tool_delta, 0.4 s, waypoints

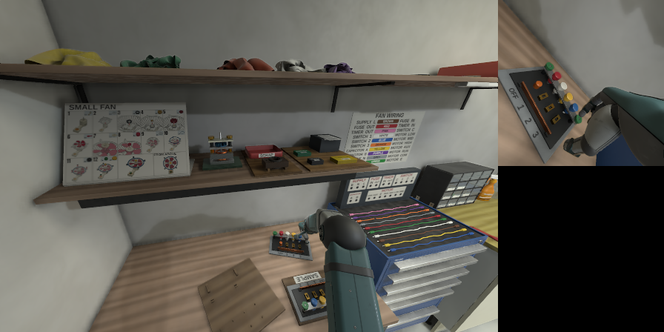R 313 740 706, 21 98 1, -5 0 100, 32, tips 15 14 125, 15 79 125, 6 43 74. Base. Camera 872, 0 39 92, 100 0 0

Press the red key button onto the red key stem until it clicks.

done
